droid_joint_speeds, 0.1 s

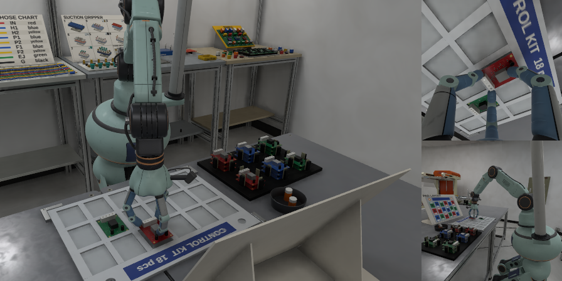R joints 21 39 84 6 46 34, 514 -202 25, 1 0 -100, 52 -85 0, 48, tips 0 -26 147, 34 20 147, -26 15 147. Torso joints 187. Base. Camera 1119 -484 528, -74 54 -40, 57 82 5

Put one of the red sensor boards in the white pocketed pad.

[0.01, 0.07, 0.00, 0.01, -0.06, -0.03, 0.77, 0.000, 0.000, 0.000, 0.000, 0.000, 0.000, 0.000, 0.000, 0.000, 0.000, 0.000, 0.000, 0.00]
